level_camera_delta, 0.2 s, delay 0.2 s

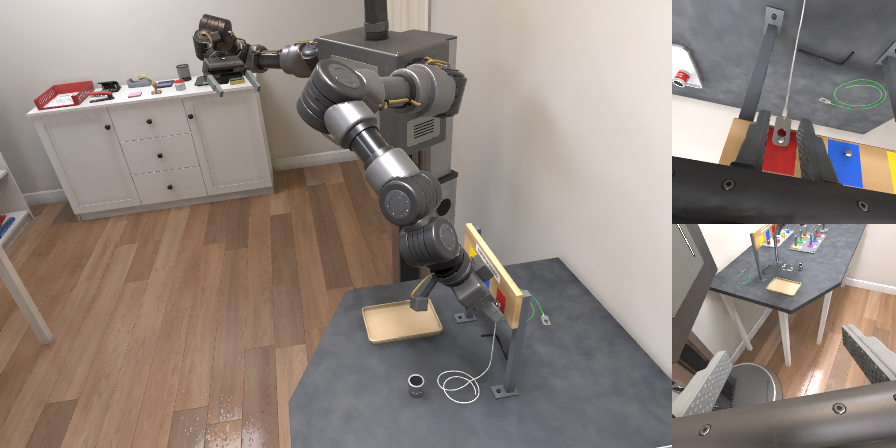R -313 375 1351, 52 48 -71, -76 -13 -64, 110. L 232 613 641, 58 81 8, -14 0 99, 28. Camera 1606, -5 54 84, 100 9 0

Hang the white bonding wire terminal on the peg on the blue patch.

R500500500500500500500 L500500500500500501487
